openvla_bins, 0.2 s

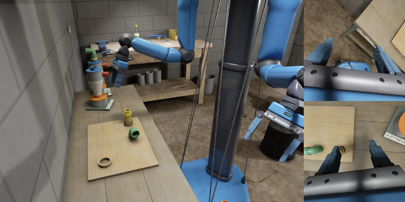R -196 -96 1078, -31 92 25, -48 -38 79, 66. L 324 131 589, -49 85 17, -70 -50 51, 94. Base. Camera 615, -3 -90 -44

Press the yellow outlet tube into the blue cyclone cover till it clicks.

148 161 118 127 112 122 178 128 128 128 128 128 128 255 128 128 128
